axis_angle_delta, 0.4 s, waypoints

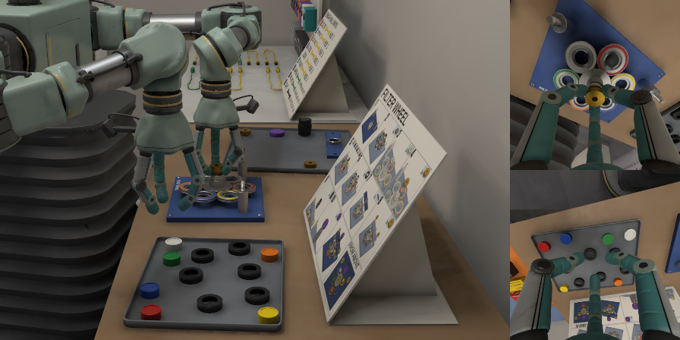R 412 -329 133, 0 0 -100, 50 87 0, 37, tips 0 -27 146, 23 13 147, -23 13 147. L 412 8 75, 0 0 -100, 97 -23 0, 23, tips 0 20 146, 17 -11 146, -16 -10 146. Base. Camera 753 -1381 573, -17 93 -33, 98 19 1

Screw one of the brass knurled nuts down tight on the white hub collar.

right position: 0.0 0.0 0.0; thumb: 0.0 0.1 0.0; index: 0.0 0.0 0.0; middle: 0.0 0.0 0.0
left position: 0.0 -0.1 0.1; rotation: 0.00 0.00 -1.00 61.6; gripper: 0.8; thumb: 0.0 -1.6 -0.8; index: -1.8 1.2 -1.1; middle: 1.8 1.1 -1.0
base: 0.0 0.0 0.0
